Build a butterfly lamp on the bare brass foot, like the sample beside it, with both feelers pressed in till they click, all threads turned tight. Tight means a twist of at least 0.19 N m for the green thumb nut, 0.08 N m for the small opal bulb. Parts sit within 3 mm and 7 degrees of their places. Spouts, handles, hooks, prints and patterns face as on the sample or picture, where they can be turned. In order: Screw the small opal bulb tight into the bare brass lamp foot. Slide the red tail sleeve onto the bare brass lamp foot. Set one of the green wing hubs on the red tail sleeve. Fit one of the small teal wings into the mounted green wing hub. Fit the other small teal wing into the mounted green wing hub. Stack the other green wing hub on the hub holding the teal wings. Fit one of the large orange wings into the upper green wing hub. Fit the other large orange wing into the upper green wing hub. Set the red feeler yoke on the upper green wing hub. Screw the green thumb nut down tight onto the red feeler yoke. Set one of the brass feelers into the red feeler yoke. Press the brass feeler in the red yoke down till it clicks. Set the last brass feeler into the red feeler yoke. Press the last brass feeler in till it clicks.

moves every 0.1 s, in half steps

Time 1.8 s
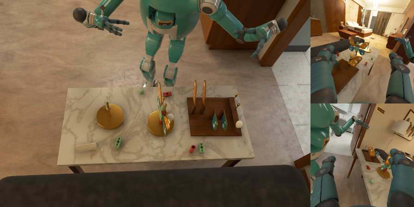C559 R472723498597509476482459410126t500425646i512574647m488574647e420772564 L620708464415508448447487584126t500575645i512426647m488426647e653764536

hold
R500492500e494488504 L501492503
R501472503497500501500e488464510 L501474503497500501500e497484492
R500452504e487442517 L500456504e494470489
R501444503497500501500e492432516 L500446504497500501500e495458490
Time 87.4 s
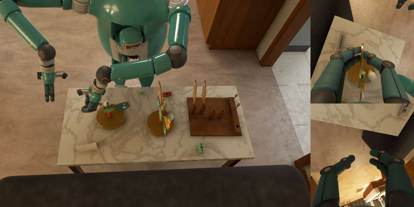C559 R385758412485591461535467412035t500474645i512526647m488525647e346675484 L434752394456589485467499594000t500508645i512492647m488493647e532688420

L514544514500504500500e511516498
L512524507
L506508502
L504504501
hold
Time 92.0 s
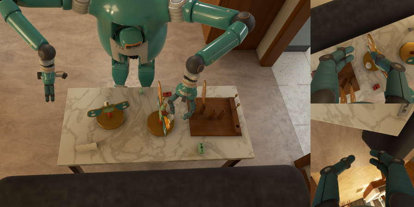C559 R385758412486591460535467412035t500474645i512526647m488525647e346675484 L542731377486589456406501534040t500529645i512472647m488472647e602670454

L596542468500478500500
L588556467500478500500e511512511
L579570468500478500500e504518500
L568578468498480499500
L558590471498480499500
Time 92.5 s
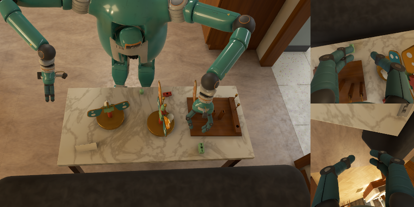C559 R385758412485591460535467412035t500474645i512526647m488525647e346675484 L562746369493589454401501517040t500529645i512472647m488472647e605675456

L552594471500478500500
L546596470499480502500
L540596473497480501500
L531590480498484499500e483540472
L521576484500488500500e482534474
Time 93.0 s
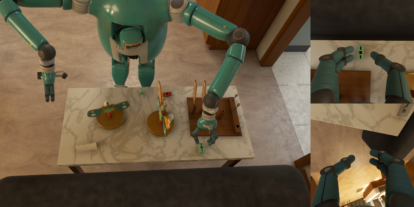C559 R385758412485591460535467412035t500474645i512526647m488525647e346675484 L575773361501588453400501498040t500529645i512472647m488472647e602687450

L510550491
L503530499
L498510499498500499500
hold
L500502500
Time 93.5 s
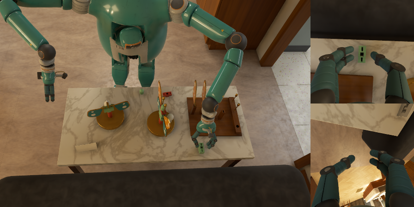C559 R385758412485591460535467412035t500474645i512526647m488525647e346675484 L575779360502588453400501496040t500529645i512472647m488472647e601691447

hold
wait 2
L501518503t500499500i500501500m500502500
L501536503t500495499i500504499m500504499
L500542500t500497500i500504500m500504500
L498536499i500503499m500503499
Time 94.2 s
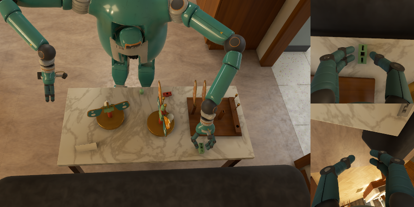C559 R385758412485591461535467412035t500474645i512526647m488525647e346675484 L576784361502588453400501496035t500526645i512474646m488474647e600694446

L500524500t500494499i500505499m500505499
L500512500t500493500i500507500m500507500
L500504500t500497500i500501500m500501500
Lt500496499i500503499m500504499
Lt500498500i500502500m500502500
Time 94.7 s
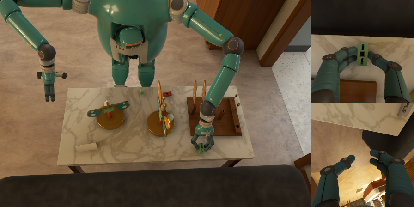C559 R385758412485591460535467412035t500474645i512526647m488525647e346675484 L576789361502588453400501496022t500520645i512480646m488481646e599696446

Lt500496501i500503501m500503501
Lt500500501m500503501
L500494500t500502500i500504500m500504500
L497474501502502501500t500496499i500502499m500502499
L490450503500504500500t500490496i500505498m500504498
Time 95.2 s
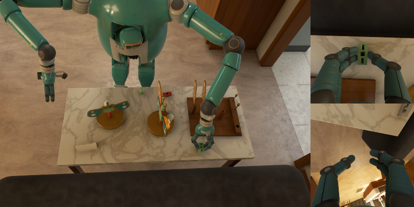C559 R385758412485591461535467412035t500474645i512526647m488525647e346675484 L575785361502589454400500497019t500519646i512483646m488483647e600695446

L479426509500508500500t500485494i500507497m500507497e513454516
L468412518500510500500t500488495i500508497m500509497e514446518
L458404520500512500500t500491497m500512496e513446522
L453404523502514501500
L450402524502516501500m500514496
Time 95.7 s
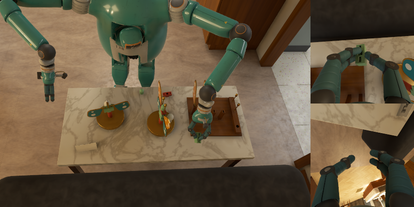C559 R385758412485591460535467412035t500474645i512526647m488525647e346675485 L566763365497588453400500506010t500513644i512491643m488481647e603682451

L449408527502518501500m500514495
L443408525500518500500i500501500
L441412526500518500500
L435418531500520500500e495464507
L430420531502520501500
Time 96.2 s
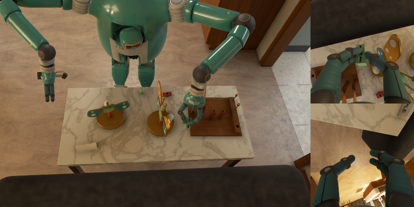C559 R385758412485591461535467412035t500474645i512526647m488525647e346675484 L549737374489588455403501525010t500514644i512492643m488482647e604673455

L423428533502522501500
L416434534499524502500
L412446535500524500500
L407454535500524500500
L403464536502526501500e467480470
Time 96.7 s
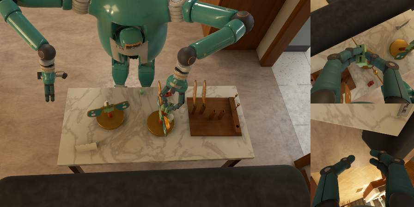C559 R385758412485591460535467412035t500474645i512526647m488525647e346675484 L525722383479588458411500546010t500514644i512492643m488482647e599667452

L401472535502526501500e462480466
L398480532500528500500e456486459
L394492530500530500500e453492456
L395496528499530502500
L395502528499530502500
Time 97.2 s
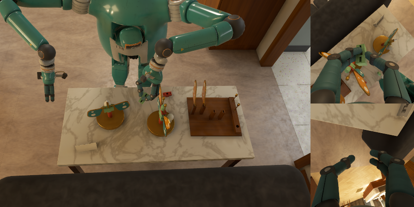C559 R385758412485591460535467412035t500474645i512526647m488525647e346675484 L497718392469588465426500568010t500514644i512492643m488482647e587663441

L393512528502532501500
L394516526502532501500
L396522526500534500500e428510458
L398528525499534502500e427514461
L403540525499536502500e428526464
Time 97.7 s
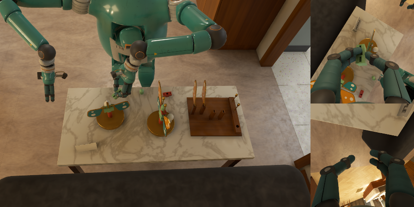C559 R385758412485591461535467412035t500474645i512526647m488525647e346675484 L472723399460589476448500585010t500514644i512492643m488482647e568666429

L414554523500536500500i500501500m500515495e434536466
L438562517500528500500e452540475
L463564512499520502500e472542483
L485546505499510502500
L497528501
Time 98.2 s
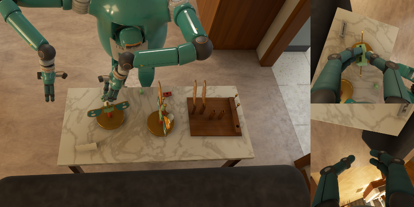C559 R385758412485591460535467412035t500474645i512526647m488525647e346675484 L457739403456589486468500595010t500514644i512492643m488482647e556676423

L500512500
hold
L500502500
hold
hold
L502474505497502501500
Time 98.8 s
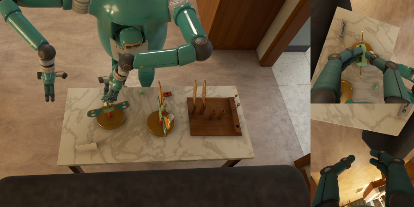C559 R385758412485591460535467412035t500474645i512526647m488525647e346675484 L457740403456588486468500595010t500514644i512492643m488482647e556677422

L507454516497502503500
L514468546492502505500
L523504573488504508500
L528544577485504511500
L529572565484504513500
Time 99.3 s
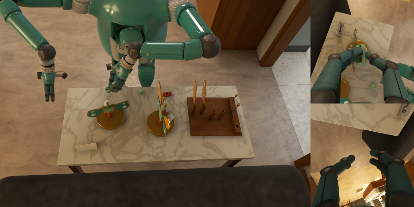C559 R385758412486591460535467412035t500474645i512526647m488525647e346675484 L462740418449583478471507595010t500514644i512492643m488482647e564675425

L526590551483506515500
L525596540481508516500e538598506
L525598535481508516500e545614517
L528596534478508517500e554628533
L536592535478506519500e565630555
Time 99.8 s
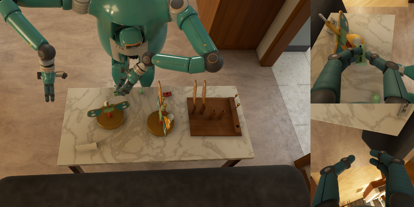C559 R385758412486591460535467412035t500474645i512526647m488525647e346675485 L469765429435569469475520595010t500514644i512493643m488482647e576703429

L541588539478506519500e570622574
L536578533480506518500t500492498i500501500m500515494e562600577
L527568525484506513500e546576569
L514548514e522548543
L503526503e505522519
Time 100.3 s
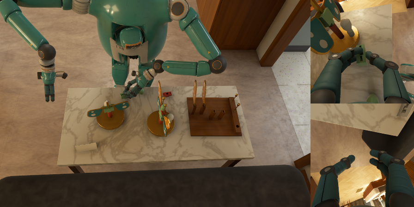C559 R385758412485591460535467412035t500474645i512526647m488525647e346675484 L476782435426557464476528593010t500515645i512493643m488483646e590727446

L499512497t500490496m500515495e498508506
Le499502502
L500502500
hold
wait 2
L500506500499500502500
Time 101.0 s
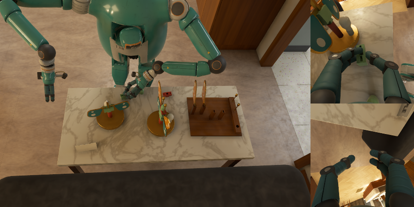C559 R385758412485591460535467412035t500474645i512526647m488525647e346675484 L476784435426557464476528593010t500515645i512493643m488483646e590728447

L500512500500500504500
L502514501502500505500
L503512499503500503500t500492497m500511496
Lt500497499m500504499
L500502500t500501500i500499500m500499500
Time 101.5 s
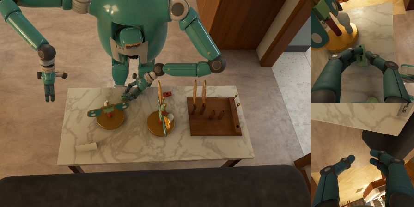C559 R385758412485591460535467412035t500474645i512526647m488525647e346675484 L476786435425555465475526593010t500515645i512493643m488483647e591731449

Lt500502500i500498500m500498500
Lt500503500i500496500m500497500
Lt500504500i500495501m500496500
Lt500512500i500484502m500489500
Li500484503m500492500
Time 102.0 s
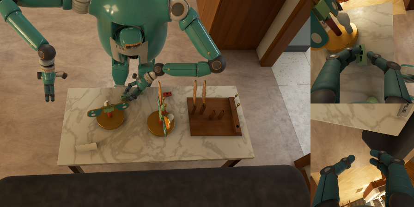C559 R385758412485591460535467412035t500474645i512526647m488525647e346675484 L476786435425555464475526593023t500522646i512487644m488476647e591731449

Li500487502m500496500
Li500493501
Li500496501
hold
hold
Li500499500e500496496
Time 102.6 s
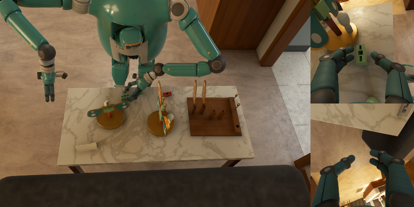C559 R385758412485591460535467412035t500474645i512526647m488525647e346675484 L476786435425555464475526593040t500529646i512473647m488472647e591731449

L500498500
hold
hold
L500498500
L500494500
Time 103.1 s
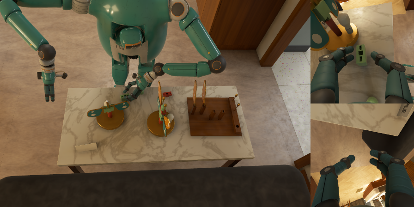C559 R385758412485591460535467412035t500474645i512526647m488525647e346675484 L476786435425555464475526593040t500529646i512472647m488472647e591730448

L499486497503498499500
L497478497506496496500
L497480497513494488500
L496488499520494482500e466454448
L496490499523492479500e459448444
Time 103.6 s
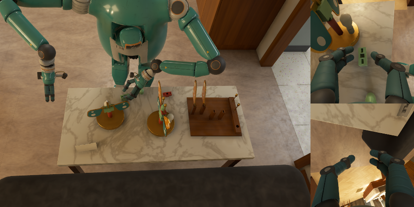C559 R385758412485591460535467412035t500474645i512526647m488525647e346675484 L476782434432566468473519595040t500529646i512472647m488472647e587723441

L497492497523490479500e455448449
L497490497523490479500e454448452
L496488499524490477500e454448457
L496490499524492477500e454452463
L497490497521492480500e460454470
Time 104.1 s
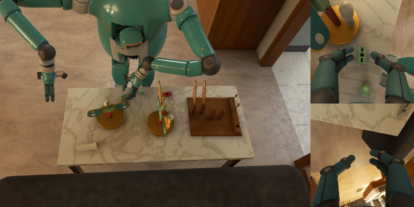C559 R385758412485591460535467412035t500474645i512526647m488525647e346675484 L475780434450584479467505594040t500529646i512472647m488472647e575710429

L497494497517492485500
L499494497512494490500
L498496499507498494500
L500496500
hold
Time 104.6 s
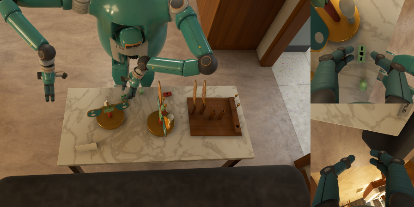C559 R385758412485591460535467412035t500474645i512526647m488525647e346675484 L475779434457589483464500593040t500529646i512472647m488472647e569704426

hold
hold
L501520498500502500500t500499500i500501500m500502500
L501538498500506500500t500495499i500504499m500504499
L501544498t500496500i500504500m500504500
L501538498t500497499i500502499m500503499
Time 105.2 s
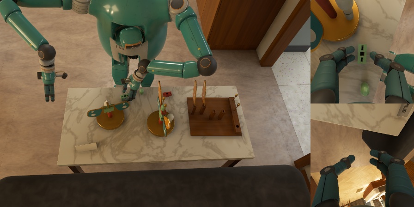C559 R385758412485591460535467412035t500474645i512526647m488525647e346675484 L475785433456589484467500594034t500526645i512475646m488475647e570708427

L500526500t500494499i500505499m500505499
L499512502t500493500i500507500m500507500e498504499
Lt500491501i500510501m500510501
Lt500497500i500502500m500503500
Lt500493497i500505498m500506498
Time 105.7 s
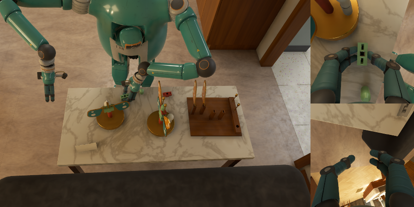C559 R385758412485591460535467412035t500474645i512526647m488525647e346675484 L475788433456588485467500594019t500519646i512482647m488482647e569710427

Lt500489495i500507497m500508496
hold
L500496500t500489496i500509497m500509497
L498478499
L497454497
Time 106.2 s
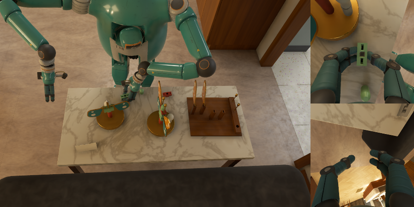C559 R385758412485591460535467412035t500474645i512526647m488525647e346675484 L475787433456588484467500594017t500517644i512482646m488483646e569709427

L493434491
L486420486e492432488
L482410480e489420489
L481404478502502501500e490418492
L480406473e491424496
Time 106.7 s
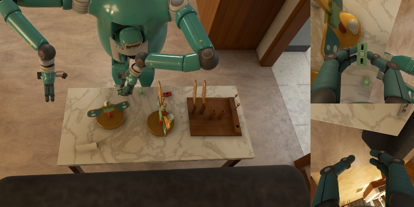C559 R385758412485591460535467412035t500474645i512526647m488525647e346675484 L472765429456588485467500594017t500517644i512482646m488483646e568692425

L480408469e491430501
L478406464e490432505
L476412461
L473418453500502500500
L470424444
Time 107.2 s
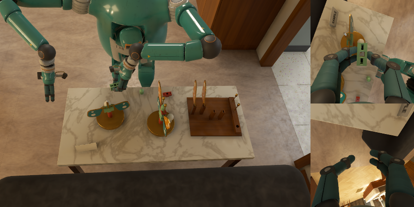C559 R385758412485591461535467412035t500474645i512526647m488525647e346675484 L466743421456588485468500595017t500517644i512482646m488483646e565675425

L466442433
L463466430
L470504444
L482534463e476520491
L494540483e488518493
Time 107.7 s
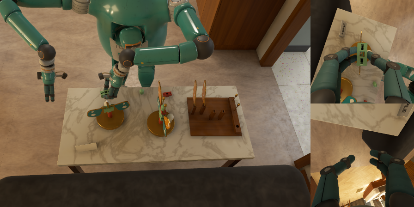C559 R385758412485591461535467412035t500474645i512526647m488525647e346675484 L457736404456589486468499595017t500517644i512482646m488483646e557676423

L498524495
L500514500
hold
hold
hold
hold
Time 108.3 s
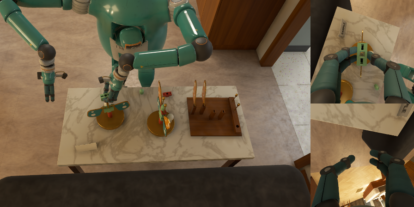C559 R385758412485591460535467412035t500474645i512526647m488525647e346675484 L457740403456588485468500595017t500517644i512482646m488483646e556677422

L499508502496500499500
L499514504494502498500
L499520504
L502526501
L502532501
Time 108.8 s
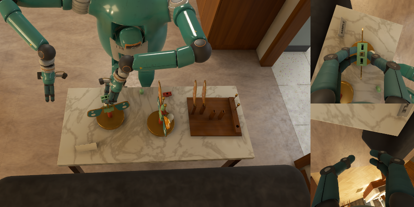C559 R385758412485591460535467412035t500474645i512526647m488525647e346675484 L457744404456588484469502595017t500517644i512482646m488483646e555679422

L500532500
L500538500
L500542500
L500546500e494522498
L500546500e494520498
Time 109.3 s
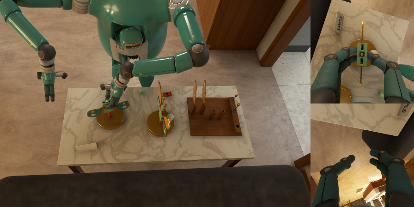C559 R385758412485591460535467412035t500474645i512526647m488525647e346675484 L457756404456588484469502595017t500517644i512482646m488483646e555685421

L500536500
L500526500
L500512500
hold
hold
L500502500t500492497i500506498m500507497
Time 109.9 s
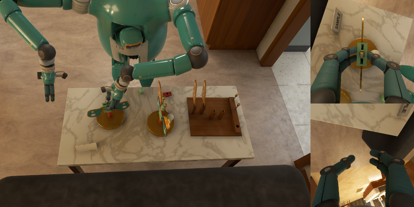C559 R385758412485591460535467412035t500474645i512526647m488525647e346675484 L457760404456588484469502595017t500517644i512483646m488483646e554688421

Lt500497499i500502499m500503499
Lt500501500i500499500m500499500
Lt500502500i500498500m500498500
L502500501t500503500i500497500m500497500
L502494501t500504500i500496500m500496500
L513472505t500506500i500495500m500494500
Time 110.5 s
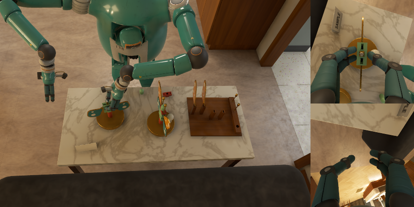C559 R385758412485591460535467412035t500474645i512526647m488525647e346675484 L457759404456588484469502595026t500521645i512478646m488479646e554688421

L527450508500502500500t500500501i500502501m500502501
L540438513500514500500t500497500i500502500m500503500
L552438516500526500500t500499500i500502500m500502500
L561446515500534500500t500498500i500502500m500502500
L567452515503538499500t500494499i500505499m500505499
